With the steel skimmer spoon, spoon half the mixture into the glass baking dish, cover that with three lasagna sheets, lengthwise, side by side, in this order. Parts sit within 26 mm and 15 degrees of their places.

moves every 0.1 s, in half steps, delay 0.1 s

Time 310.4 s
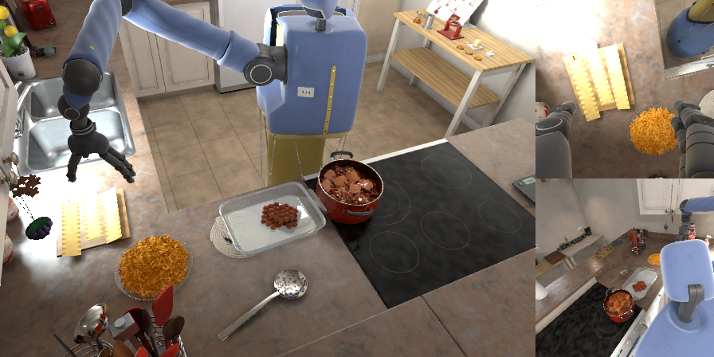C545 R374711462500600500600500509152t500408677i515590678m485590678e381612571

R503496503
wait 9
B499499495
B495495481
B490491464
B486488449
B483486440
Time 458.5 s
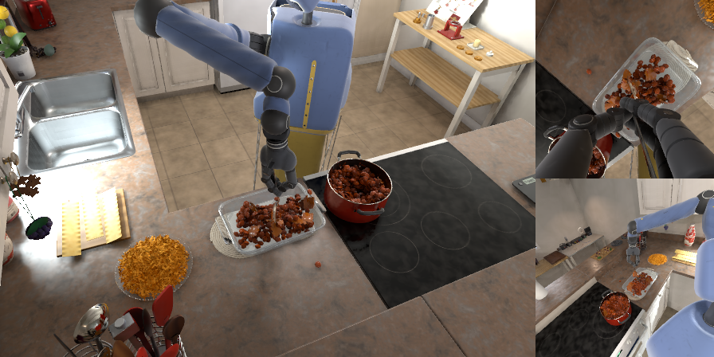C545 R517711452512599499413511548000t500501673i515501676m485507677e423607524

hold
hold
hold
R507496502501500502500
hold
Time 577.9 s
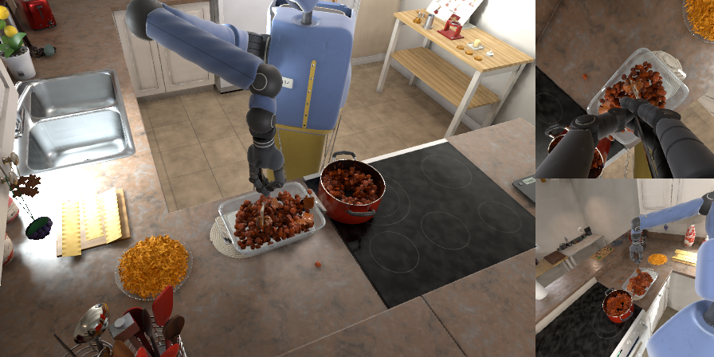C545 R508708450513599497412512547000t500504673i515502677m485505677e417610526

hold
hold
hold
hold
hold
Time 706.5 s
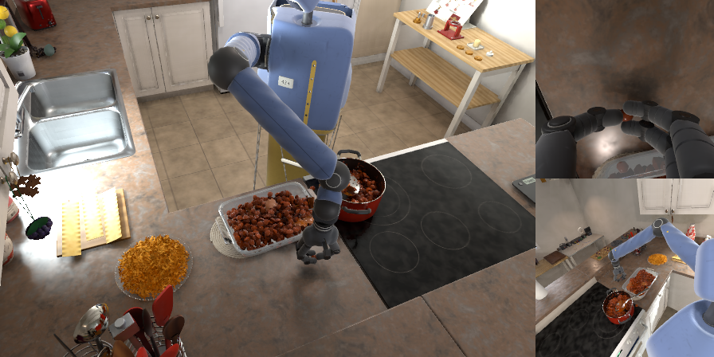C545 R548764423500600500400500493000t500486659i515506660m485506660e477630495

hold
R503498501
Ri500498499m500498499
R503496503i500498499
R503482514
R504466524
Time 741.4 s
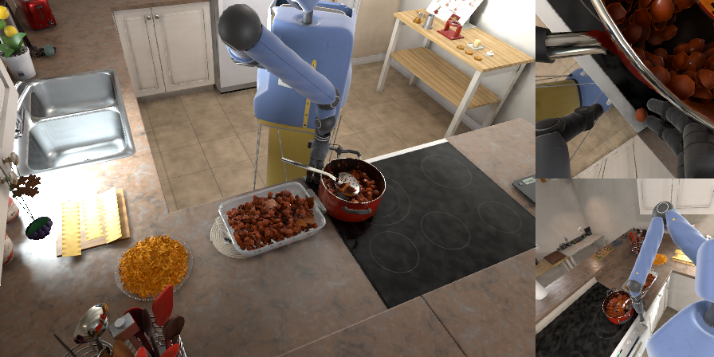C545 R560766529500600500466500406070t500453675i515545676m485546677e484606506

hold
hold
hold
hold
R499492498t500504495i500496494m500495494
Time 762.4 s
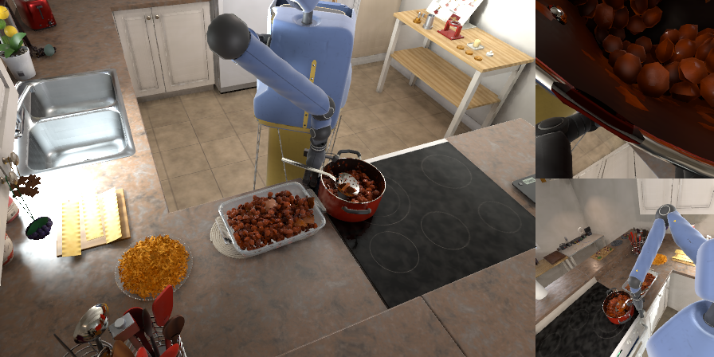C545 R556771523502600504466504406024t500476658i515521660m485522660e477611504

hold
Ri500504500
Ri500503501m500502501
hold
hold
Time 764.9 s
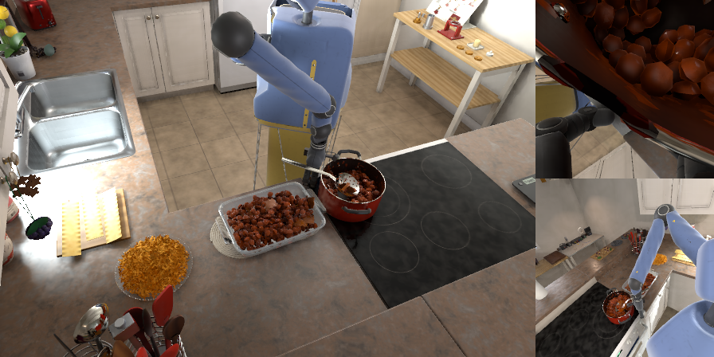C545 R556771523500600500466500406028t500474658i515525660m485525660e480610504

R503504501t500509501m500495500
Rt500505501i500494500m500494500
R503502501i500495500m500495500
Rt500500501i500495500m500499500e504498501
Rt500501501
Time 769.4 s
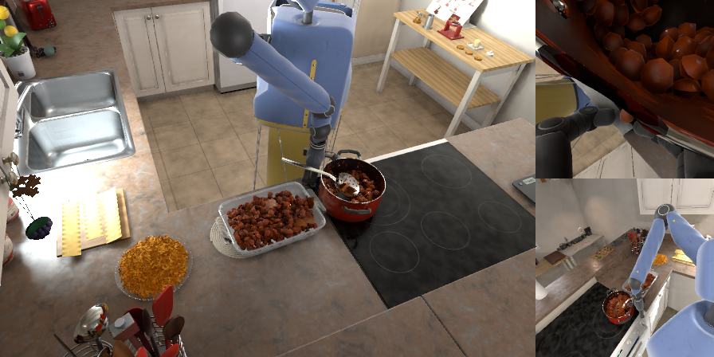C545 R556771523501600500466500406025t500476658i515524660m485523660e479610504

Rt500501501i500495500m500500501
Rt500502501i500495500
Rt500503501i500495500m500501500
Rt500503500i500495500
Rt500503500i500495500
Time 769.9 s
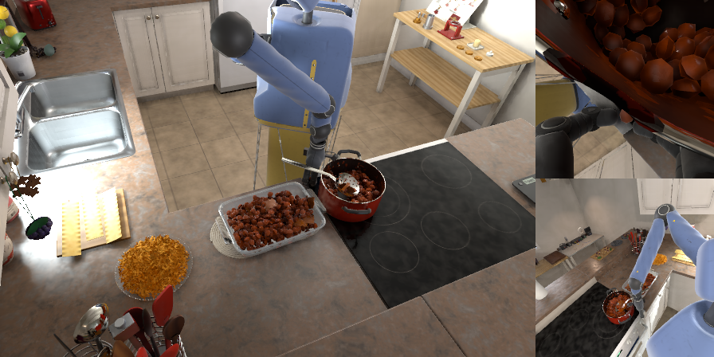C545 R556770523501600500466500406018t500479658i515517660m485523660e479610504

Rt500503500i500495500
Rt500503501i500495500
Rt500503501i500495500
Rt500503501i500495500
Rt500503501i500495500
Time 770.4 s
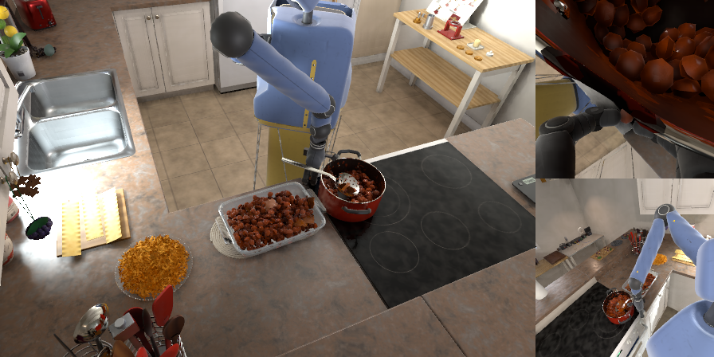C545 R556770523501600500466500406011t500483658i515510661m485523660e479610504

Rt500503500i500494499
Rt500504500i500494499
hold
Rt500504500
hold
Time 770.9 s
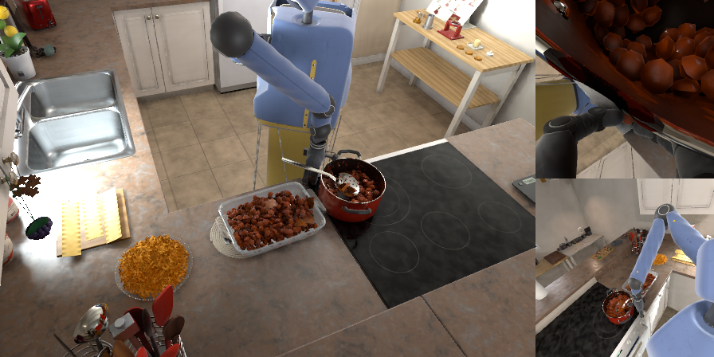C545 R556770523501600500466500406004t500487658i515505660m485523660e479610504

Rt500503501
Rt500503501
Rt500503501
Rt500503500i500499500
Rt500503500
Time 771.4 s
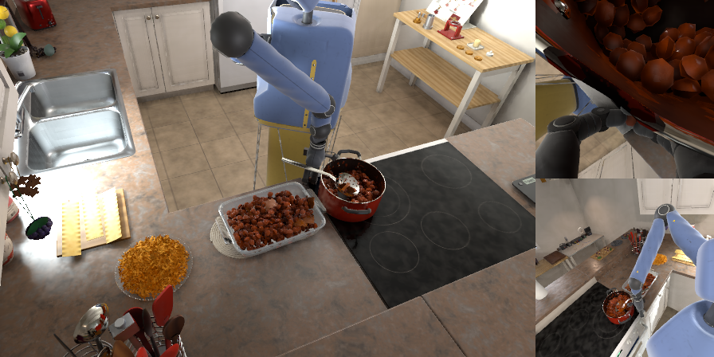C545 R556770523501600500466500406000t500492658i515504660m485524660e479610504

Rt500504500
hold
Rt500500499i500498499m500498499
Rt500500499i500497498m500496499
R503498501
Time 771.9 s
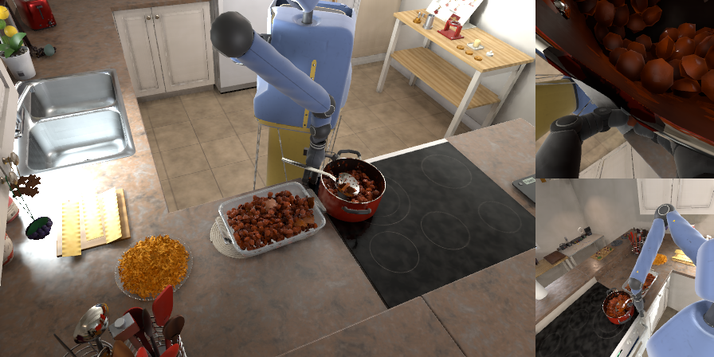C545 R556771523501600500466500406000t500493658i515504660m485524660e479610504

hold
Rm500498499
hold
R501496502
hold
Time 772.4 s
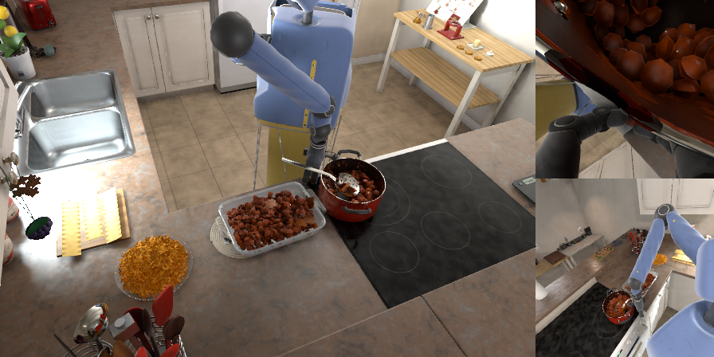C545 R556770523501600500466500406000t500493658i515503660m485523660e479610504

hold
R503498501
hold
hold
hold
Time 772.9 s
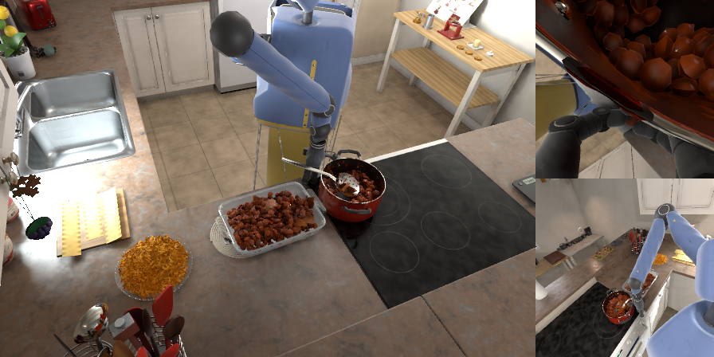C545 R556770523501600500466500406000t500492658i515503660m485523660e479610504

R503498501
hold
hold
hold
hold
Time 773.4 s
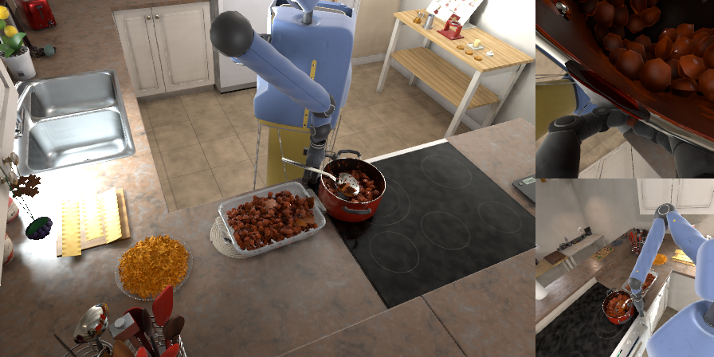C545 R556770523501600500466500406000t500492658i515503660m485523660e479610504

R503496501e504494505
Re504494505
R503494503
hold
R503496501
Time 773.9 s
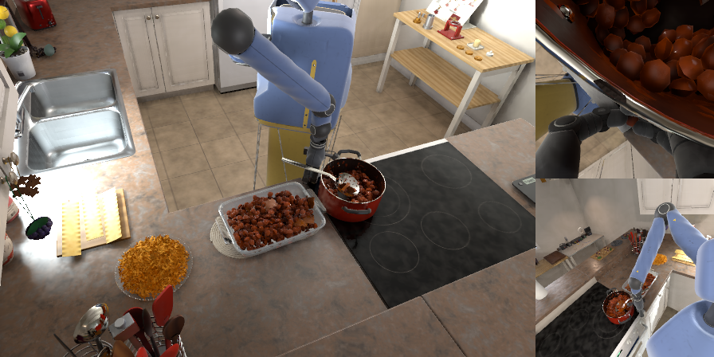C545 R556769523500600500466500406000t500492658i515503660m485523660e480608505

R503494501
R503492501
R503488501
R503486503
R503486503
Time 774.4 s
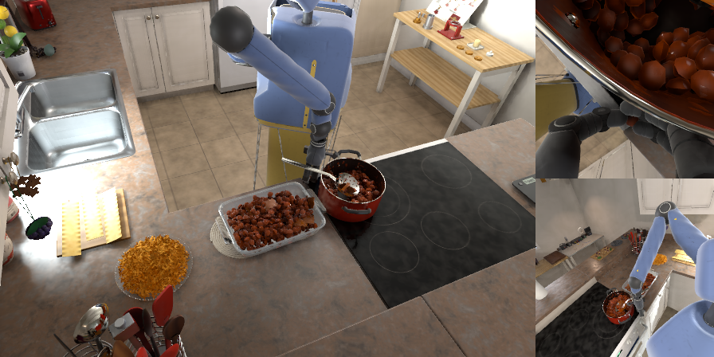C545 R556768523501600500466500406000t500492658i515503660m485523660e479607506

R501486504
R501486504
R503488503
R503492503
R503496501
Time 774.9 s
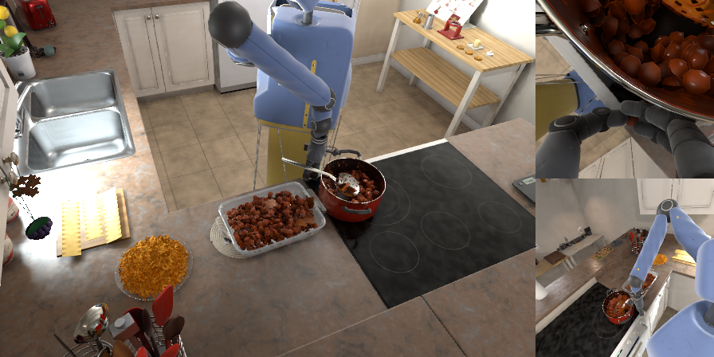C545 R556764524501600500466500406000t500492658i515503660m485523660e478605507

hold
hold
hold
hold
hold
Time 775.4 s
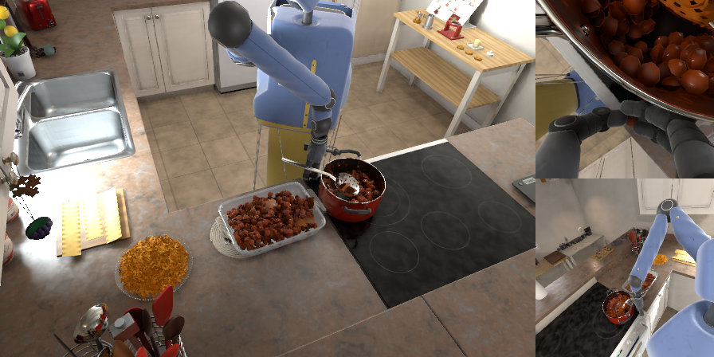C545 R556764524501600500466500406000t500492658i515503660m485523660e478605508

hold
hold
hold
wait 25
R504486507
R506474513
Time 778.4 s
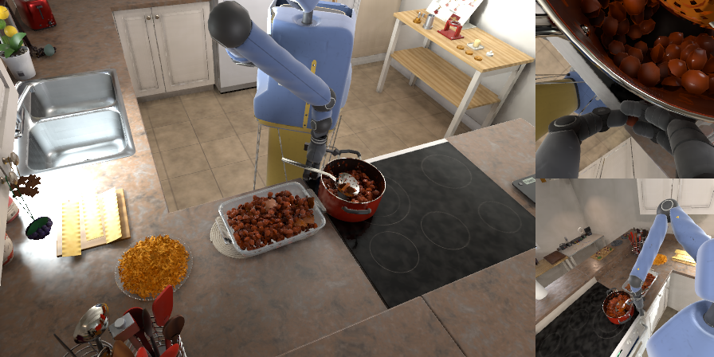C545 R556764524501600500466500406000t500492658i515503660m485523660e478605508

R505466515
R505462515
R506452513
R505446509e485460530
R504440507
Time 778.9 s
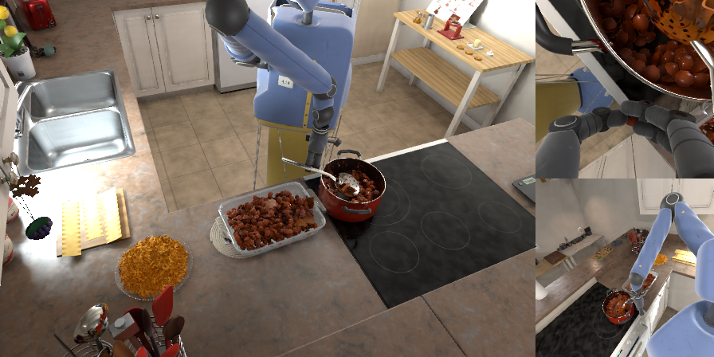C545 R557754527501600500466500406000t500492658i515503660m485523660e476598512

R506438504
R508436499
R511440494
R526454485
R542470473e524488509
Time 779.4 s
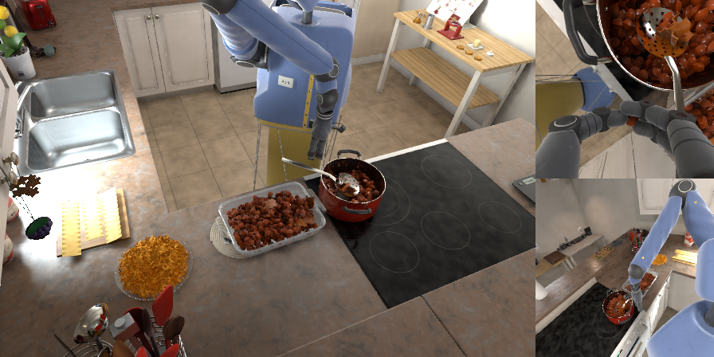C545 R558738527501600499466500406000t500492658i515502660m485523660e470587521

R554486467
R558496466
R556502466
R554500465
R554500465
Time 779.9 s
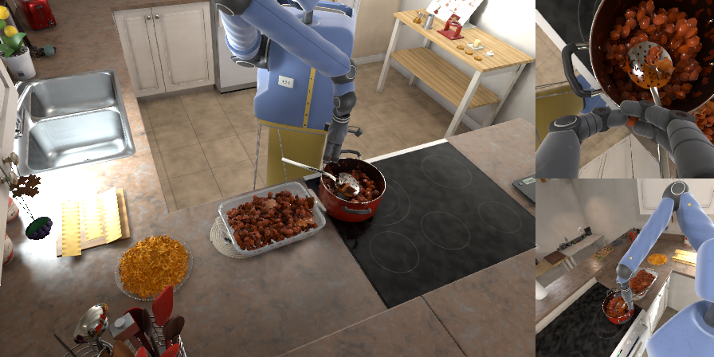C545 R572736517500600500466500406000t500492658i515502660m485523660e480587520

R554500467e549508494
R554500467e547508495
R551500470
R537510477
R521516487
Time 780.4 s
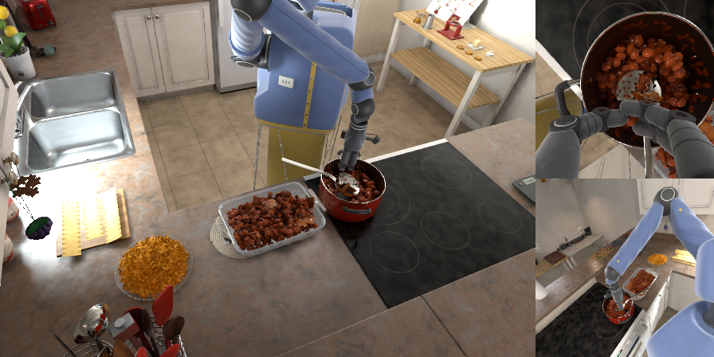C545 R585736508500600500466500406000t500492658i515502660m485523660e492590518

R511512494
hold
hold
hold
hold
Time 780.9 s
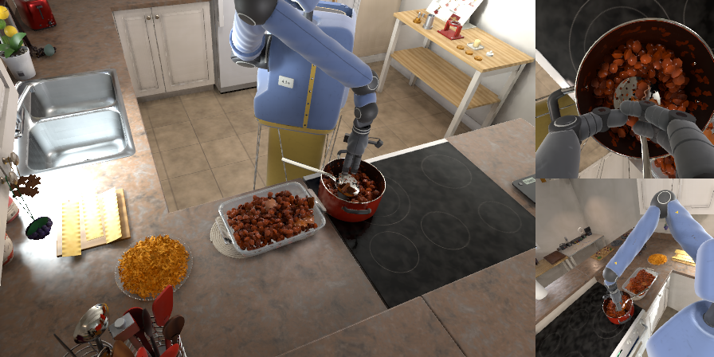C545 R587738507500600500466500406000t500492658i515502660m485523660e495592517

hold
hold
R499500503
hold
R501498502
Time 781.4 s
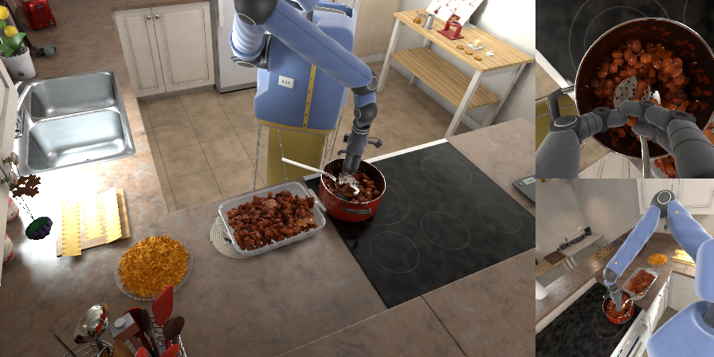C545 R587739507501600500466500406000t500492658i515502660m485523660e495592517

hold
hold
hold
Rt500501499i500499499
Rt500494500i500507500m500500499
Rt500485502i500512500m500502500
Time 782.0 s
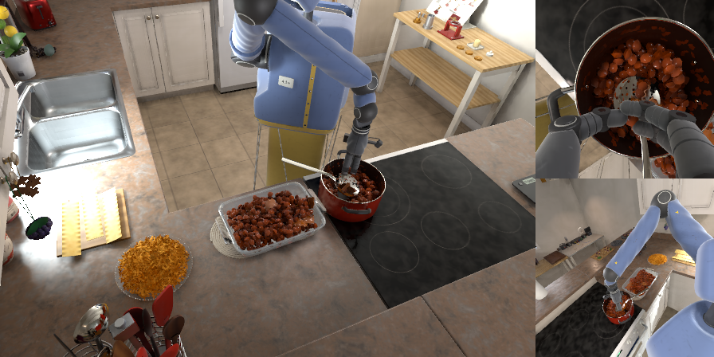C545 R587739507501600500466500406000t500492658i515502660m485523660e495592517

Rt500483501i500517500m500503500
Rt500486500i500518501
Rt500493499
hold
hold
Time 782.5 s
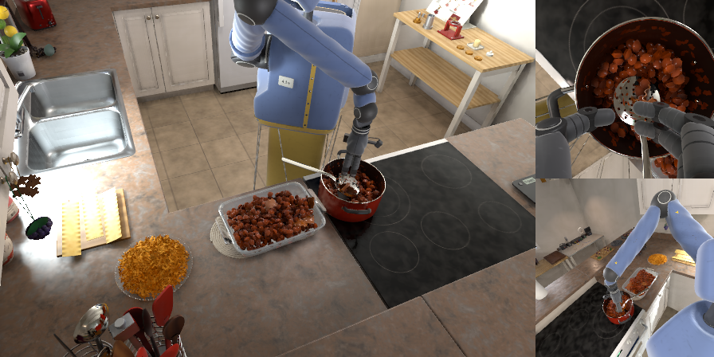C545 R587739507501600500466500406028t500474659i515523660m485525660e495592517

hold
hold
hold
hold
hold
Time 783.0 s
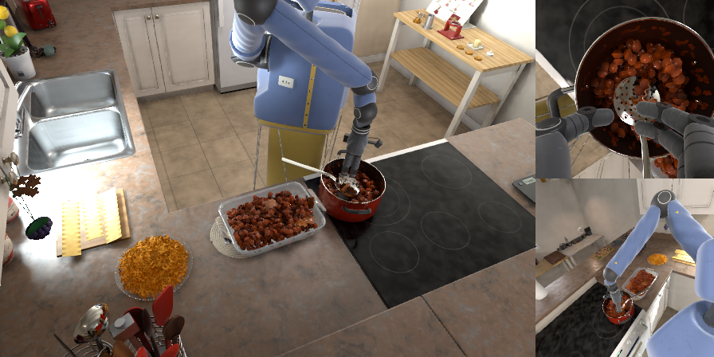C545 R587739507501600500466500406030t500473658i515525660m485526660e495592517

hold
hold
hold
hold
hold
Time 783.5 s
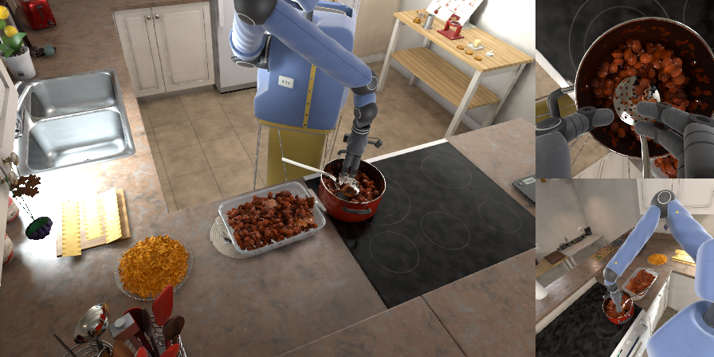C545 R587739507501600500466500406030t500473658i515525660m485526660e495592517

R501464502t500499500i500501500m500501500
R496432501500504500500t500491501i500509500m500509500
R479428501500516500500t500488507i500517512m500517513
R462444500501530502500t500483516i500514515m500514515
R453462497501536502500t500489514
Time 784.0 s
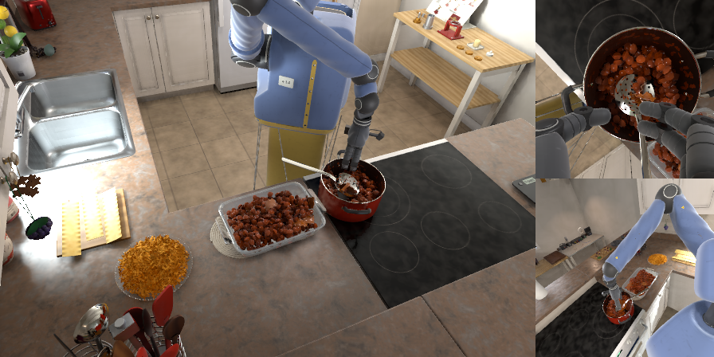C545 R584727507501600500458500409052t500463663i515537667m485538667e486585522

R454472496500536500500i500505506m500505506
R463478498500530500500t500497503
R473482501501522502500
R486490503501512502500t500500499e487494506
Rt500500499
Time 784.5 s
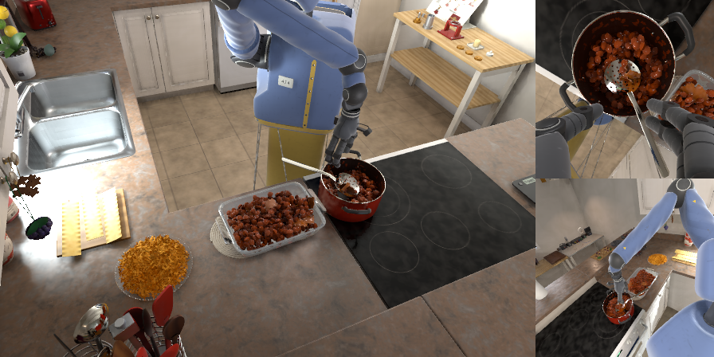C545 R574721506501600500437500423070t500453676i515545677m485546677e476584523

hold
Rt500499500
hold
Rt500495503i500505502m500504502
R503498501t500482505i500518504m500518504
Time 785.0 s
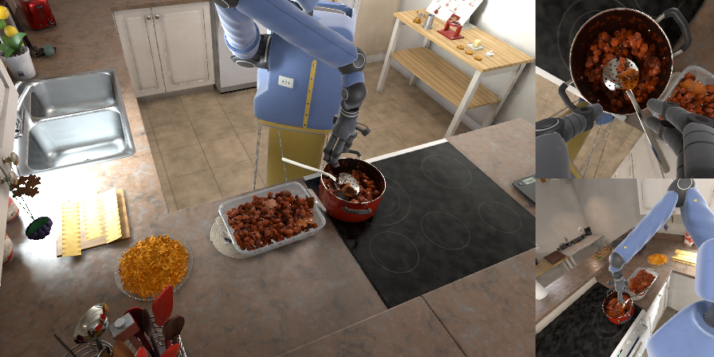C545 R573721506500600500435500424070t500453675i515545677m485546677e476583524

Rt500470505i500527504m500527504
Rt500463500i500536500m500536500
Rt500473497i500525498m500524498
Ri500518497m500517497
Rt500494498
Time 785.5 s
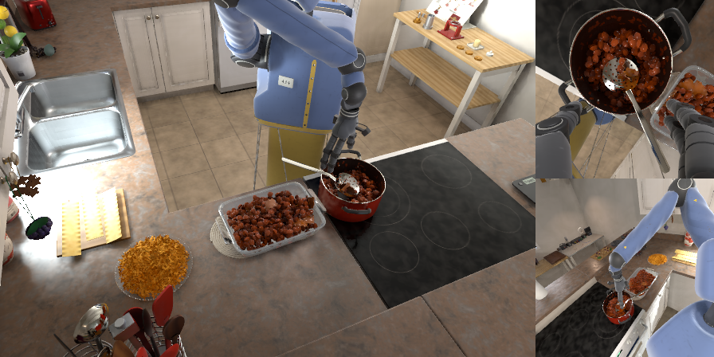C545 R573721506500600500435500424147t500413679i515583680m485583680e476583524

Ri500504499
Rt500499500
Rt500501500 B502498499
Rt500501500 B507492497
B514483494
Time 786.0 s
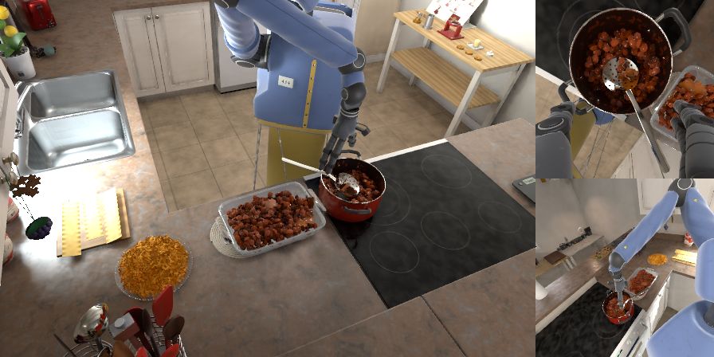C545 R573721506500600500435500424152t500408677i515590678m485590678e476584524

B521475492
B527468489
B532461486
B537456485
B541452484
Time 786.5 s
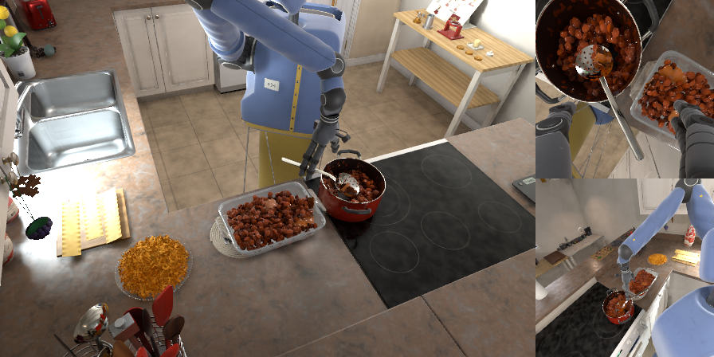C545 R552721496500600500432500426152t500408677i515590678m485590678e455584518

B542449482
B543447481
B544448482
B542450483
B539453484
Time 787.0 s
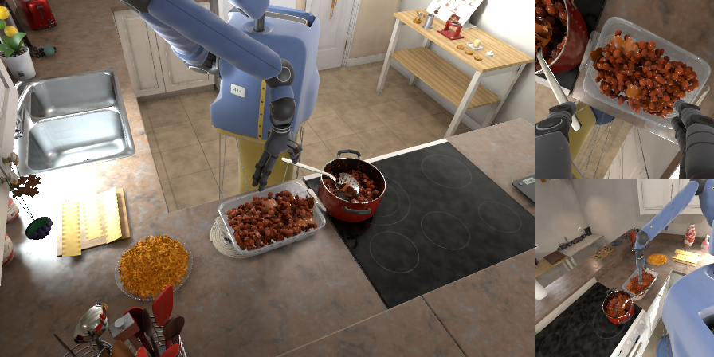C545 R511721481500600500428500431152t500408677i515590678m485590678e417583509

B535458485
B531464487
B525471490
B518479493
B511487496
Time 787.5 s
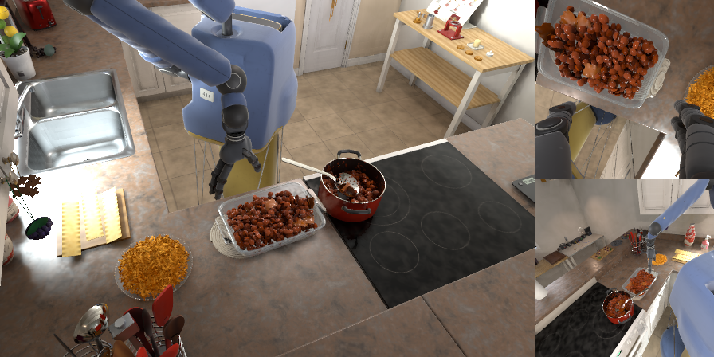C545 R479721471501600500424500435152t500408677i515590678m485590678e387583503

hold
hold
hold
hold
hold
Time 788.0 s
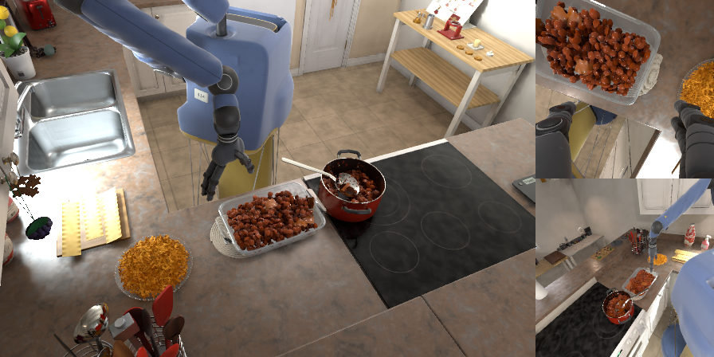C545 R475720469500600500424500435152t500408677i515590678m485590678e382583502

R500498500
hold
hold
Re497506503
Re496510506
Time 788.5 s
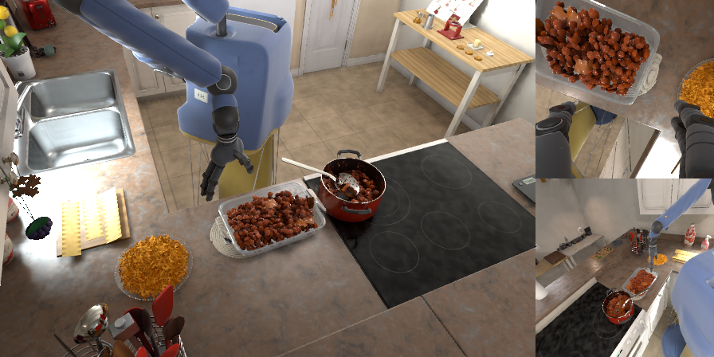C545 R475720469500600500424500435152t500408677i515590678m485590678e382584503

Re496512508
Re496510508
R503498501e497512510
Re495514510
Re496516512
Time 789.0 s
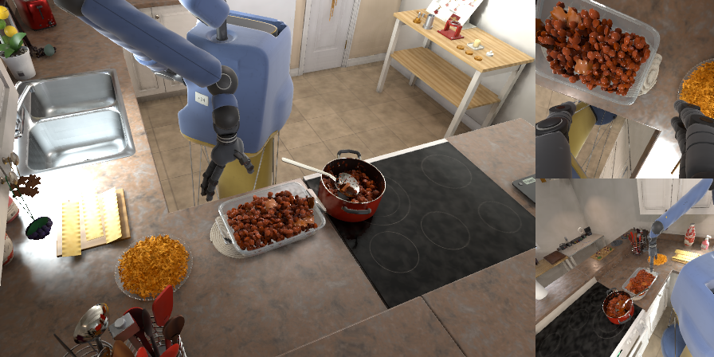C545 R475720469500600500424500435152t500408677i515590678m485590678e381586505

Re496516514
Re497518516
Re495520516
Re495522516
Re496522518
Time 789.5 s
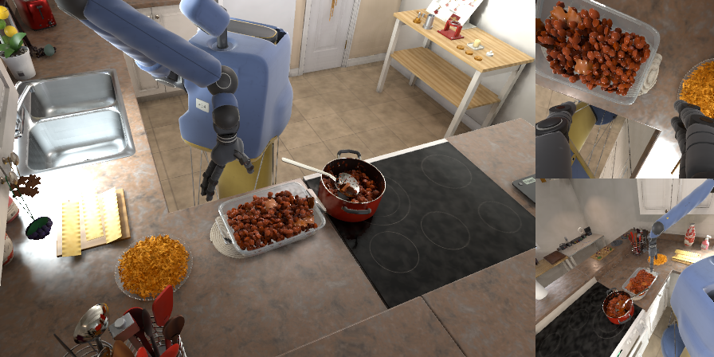C545 R475720469500600500424500435152t500408677i515590678m485590678e380590509

Re496524520
R503498501e496524520
Re498524520
Re498524520
Re500526519
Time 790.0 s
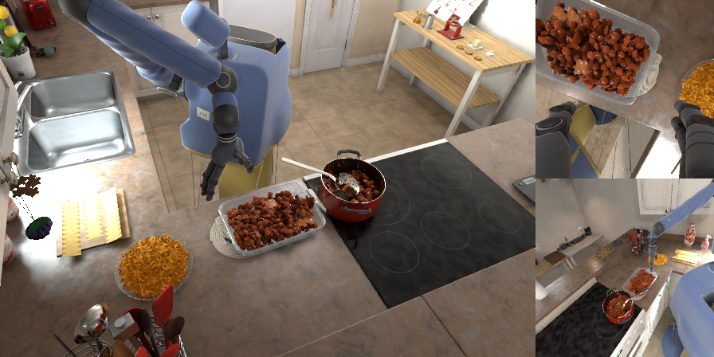C545 R475720469500600500424500435152t500408677i515590678m485590678e379595515

Re500526519
Re500526519
Re500526519
Re501526521
Re503526520
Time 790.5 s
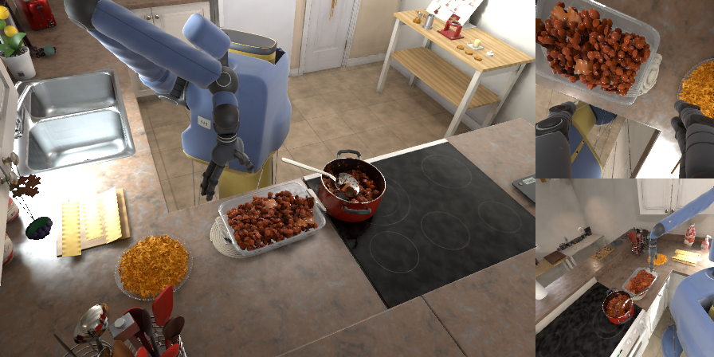C545 R475720469500600500424500435152t500408677i515590678m485590678e379602521

Re503526520
Re505526520
Re505528520
Re505528520
Re507528521
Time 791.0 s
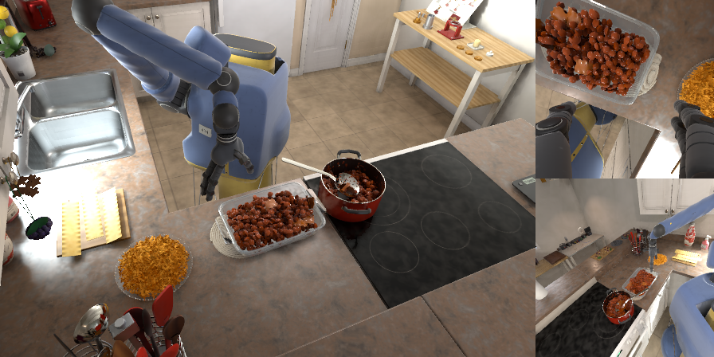C545 R475720469500600500424500435152t500408677i515590678m485590678e379609527

Re508528523
Re508528523
Re509528520
Re509528520
Re511528521
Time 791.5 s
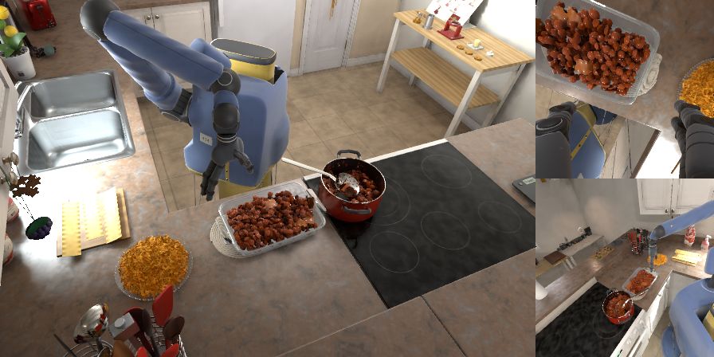C545 R475720469500600500424500435152t500408677i515590678m485590678e381616534

Re511528521
Re511528521
R503500501e513528521
Re513526521
Re512522517
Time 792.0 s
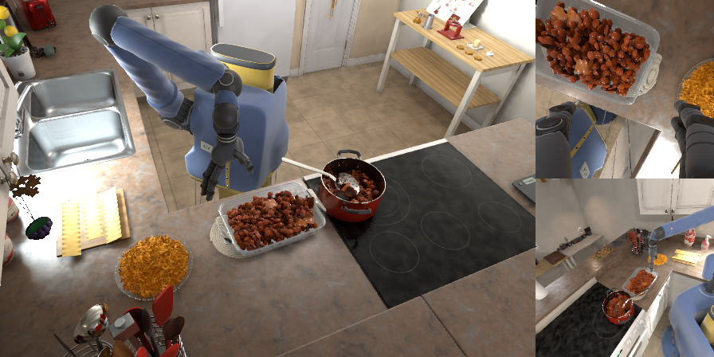C545 R475720469500600500424500435152t500408677i515590678m485590678e384624541

Re511518513
Re510516511
Re510514509
R503502501e509512508
Re506510506
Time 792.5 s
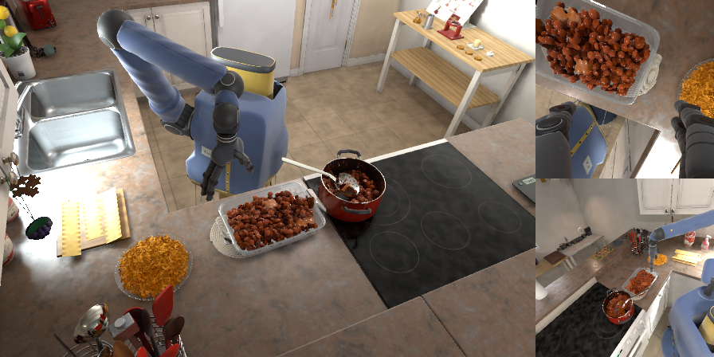C545 R475720469500600500424500435152t500408677i515590678m485590678e386628544

hold
Re505508503
hold
hold
hold
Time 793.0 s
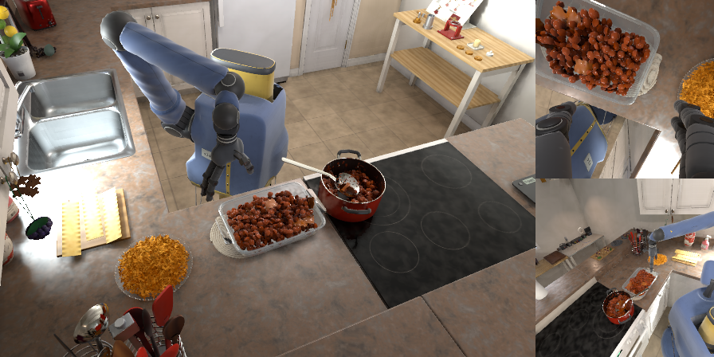C545 R475721469500600500424500435152t500408677i515590678m485590678e387630546

hold
R466500501500504500500t500503500i500497500m500497500
R427500502500508500500t500512500i500488500m500488500
R399500502500510500500
R391502503500512500500t500510499i500490499m500489499
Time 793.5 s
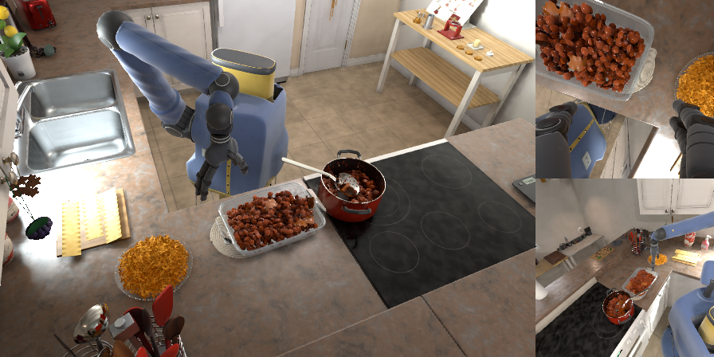C545 R467721469500600500422500437150t500413677i515585679m485585679e382630548

R391502503501512502500t500508499i500490499m500489499
R391502503501512502500t500507500i500489500m500489500
R391506503501512502500t500506500i500488500m500488500
R389510504501512502500t500506500i500488500m500487500
R391518501499510503500t500507500i500488500m500488500
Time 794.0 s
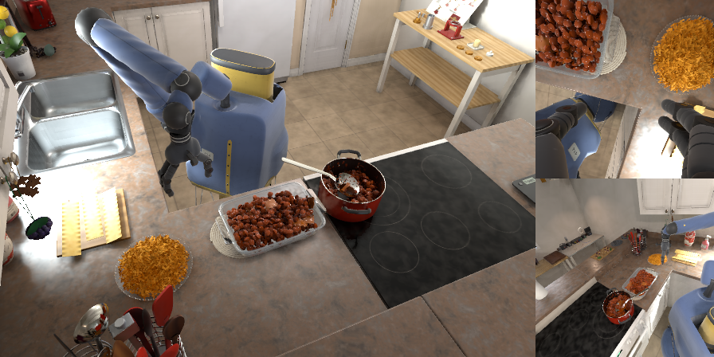C545 R437722470501600500416501446117t500427677i515567678m485567678e362632557

R395524502499510503500t500508500i500488500m500488500e448514533
R395532502501510504500t500509500i500488500m500488500
R398538503501510504500t500509500i500488500m500488500
R399546502501510502500t500509500i500489500m500495500
R401550502499508503500t500509500i500495500m500495500
